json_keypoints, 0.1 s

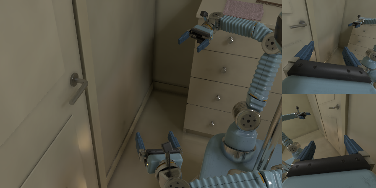R 375 -313 936, 41 90 -16, 91 -41 -1, 94. L 364 306 966, 50 -86 -10, -86 -49 -16, 94. Camera 211 926 1681, 23 -73 -65, -95 -31 1
{"right": {"points": [326.2, -420.5, 955.2, 323.2, -289.0, 937.2, 426.9, -336.2, 935.6]}, "left": {"points": [303.5, 409.4, 977.6, 314.9, 278.7, 957.0, 412.9, 334.2, 974.8]}}

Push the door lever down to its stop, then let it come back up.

{"right": {"points": [326.9, -420.6, 961.8, 323.9, -289.0, 943.8, 427.7, -336.2, 942.3]}, "left": {"points": [303.5, 409.3, 983.6, 315.1, 278.5, 963.0, 413.0, 334.1, 980.9]}}
